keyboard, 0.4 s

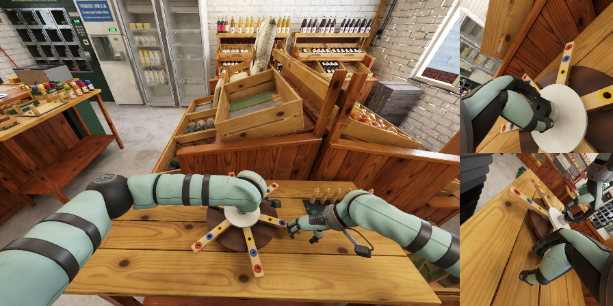R 221 522 252, 0 100 0, -95 0 32, 42, tips 13 12 105, 17 67 106, 4 67 105. L 42 476 345, -1 100 -1, 6 -1 -100, 44, tips 13 -11 105, 18 -67 105, 4 -68 105. Base. Head 1 32. Camera 1413, 0 61 79, 100 0 0

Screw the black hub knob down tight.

L> d1 s2 q32 x1
